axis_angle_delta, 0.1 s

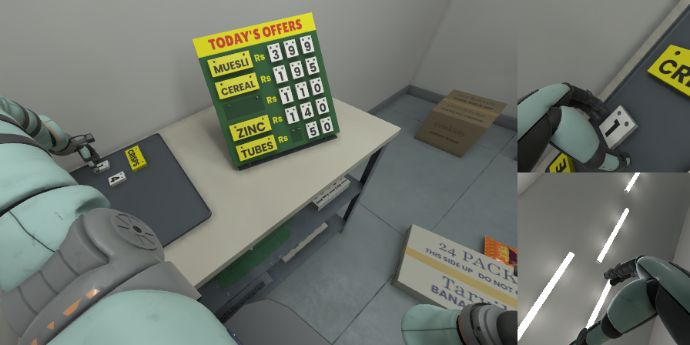R 289 -112 315, 15 44 89, 5 -90 44, 81, tips 13 -10 103, 18 89 104, 3 90 105. L 132 817 41, -3 -7 -100, -31 -95 8, 53, tips 12 -7 104, 18 -71 105, 4 -72 106. Base. Head 39 42. Camera 139 55 482, 46 47 -75, 62 -78 -10

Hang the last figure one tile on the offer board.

right position: 0.0 0.0 0.0; rotation: 0.61 0.79 0.00 0.1; thumb: 0.0 0.0 0.0; index: 0.0 0.0 0.0; middle: 0.0 0.0 0.0
left position: 0.3 1.3 -0.3; rotation: 0.94 -0.35 -0.01 3.7; gripper: 5.2; thumb: 0.0 0.0 0.0; index: 0.0 0.0 0.0
base: 0.0 0.0 0.0
